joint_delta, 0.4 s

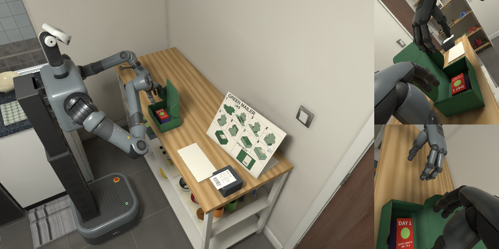R joints 32 38 -41 132 33 -83 14, 492 -27 1068, 19 -11 -97, 61 79 3, 72, tips 17 2 124, 28 90 125, 6 91 124, -16 90 121. L joints 10 44 -7 116 88 -70 -44, 512 165 1016, 10 -32 -94, -28 90 -34, 80, tips 17 2 124, 28 -94 125, 6 -94 125, -13 -40 66. Torso joints 745. Base. Camera 48 -1223 2113, 34 62 -71, 87 -49 0

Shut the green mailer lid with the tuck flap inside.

R551442517465426434650478t500519500i499487500m500492500r500494500 L541503440489483466481489t500494500i500507501m500506500r500500501 B500500500
